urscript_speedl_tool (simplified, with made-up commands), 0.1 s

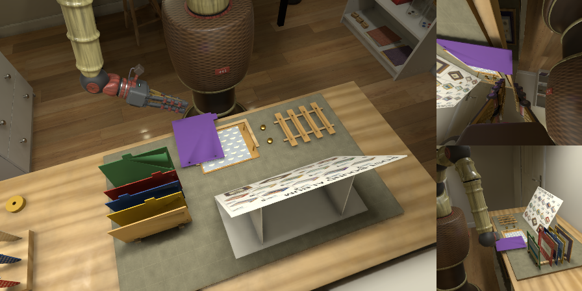R -160 736 619, 86 51 6, -22 26 94, 18. Base. Camera 831, -3 85 52, 100 4 0

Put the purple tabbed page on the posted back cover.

speedl(in_tool([0.017, 0.028, 0.008, 0.42, -0.29, 1.07]), a=5)
rq_move(220)
set_base([0.000, 0.000, 0.00])
